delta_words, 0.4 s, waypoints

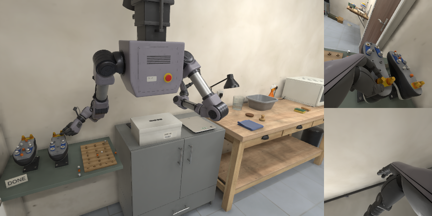R 215 246 1376, 64 -68 35, -74 -41 54, 96, tips 15 -12 123, 26 105 124, 5 106 125, -16 106 122, -40 102 103. L -677 629 1161, -85 48 -21, -35 -24 91, 6, tips 14 -31 125, 22 -59 126, 5 -44 67, -12 -41 60, -27 -39 54. Base. Camera 813, 1 34 94, 100 -3 0

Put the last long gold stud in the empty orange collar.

R away 1 tipnear 1 tipleft 1 L down 2 tipaway 0 close 6t501494499i499506498m500500500r500500499l500500500 B500500500
